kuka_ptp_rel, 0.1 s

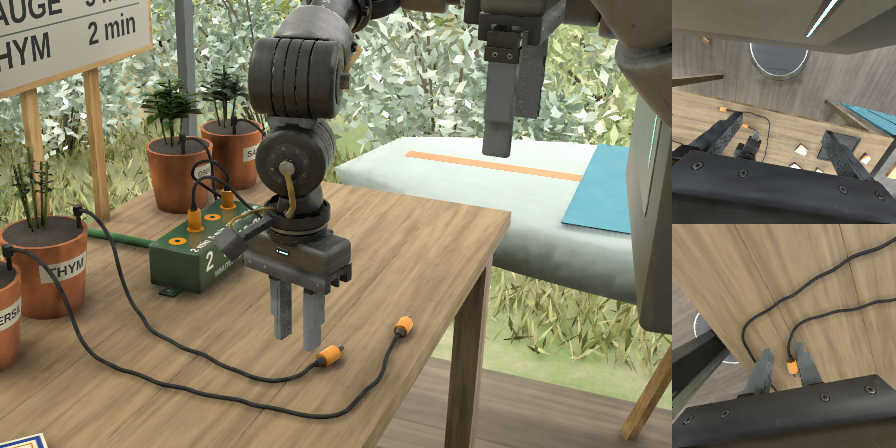R joints 94 4 -111 100 -70 1 -63, 459 -41 69, 0 -2 -100, 93 -37 0, 31. L joints 137 10 -80 141 -58 40 -130, 243 64 360, 0 0 -100, 12 99 0, 110. Torso joints 759. Camera 203 788 562, 23 -89 -39, -97 -26 2

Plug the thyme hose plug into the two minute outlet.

R: PTP_REL {A1 0.69, A2 -3.24, A3 -1.78, A4 -2.14, A5 -0.80, A6 2.34, A7 -3.47}
L: PTP_REL {A1 0.16, A2 0.05, A3 0.07, A4 -0.24, A5 -0.05, A6 0.31, A7 -0.17}
SET_torso({t1 -1.6})
